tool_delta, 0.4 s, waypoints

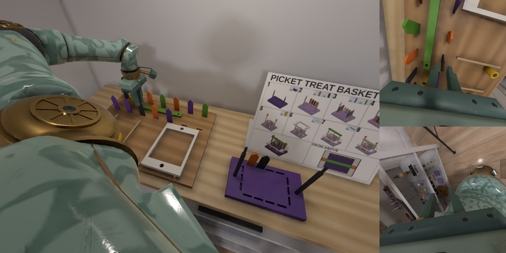R 241 833 -273, 21 76 62, -37 65 -67, 34. L -223 449 575, -1 100 -1, -32 -1 -95, 20. Base. Head 54 47. Camera 1371, 0 73 69, 100 0 0

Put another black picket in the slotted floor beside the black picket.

R500500500 L500499517500500500500 B500500500
